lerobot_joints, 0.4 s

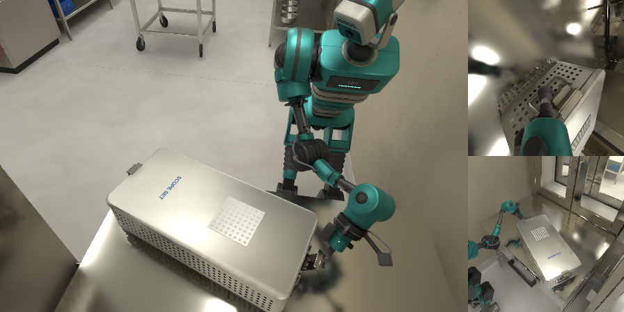R joints 72 -16 -27 68 -31 -97 145, 607 -75 79, 48 -42 -77, 68 -37 63, 40. Torso joints 358. Camera 926 -249 719, -70 -9 -71, -15 99 3
{"j1.pos": 71.7, "j2.pos": -16.0, "j3.pos": -27.1, "j4.pos": 67.9, "j5.pos": -30.9, "j6.pos": -97.2, "j7.pos": 144.9, "grip.pos": 100, "t1.pos": 358.2}

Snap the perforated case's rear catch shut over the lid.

{"j1.pos": 72.6, "j2.pos": -15.6, "j3.pos": -25.5, "j4.pos": 72.8, "j5.pos": -31.3, "j6.pos": -101.3, "j7.pos": 140.7, "grip.pos": 100, "t1.pos": 358.2}
